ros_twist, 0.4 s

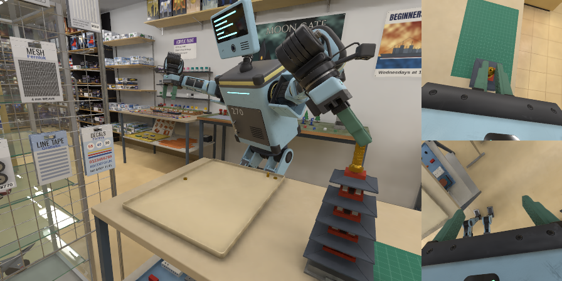R 438 -278 314, 17 0 -98, 0 -100 -1, 110. L 518 720 299, -21 61 -77, 95 32 0, 14. Base. Camera 976 865 386, -58 -78 -25, -81 59 3

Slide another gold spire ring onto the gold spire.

right_twist: {linear: {x: 0.000, y: 0.000, z: 0.000}, angular: {x: 0.00, y: 0.00, z: 0.00}}
right_gripper: {position: 0.110}
left_twist: {linear: {x: 0.000, y: -0.001, z: 0.001}, angular: {x: 0.00, y: 0.00, z: 0.00}}
left_gripper: {position: 0.027}
cmd_vel: {linear: {x: 0.000, y: 0.000}, angular: {z: 0.000}}
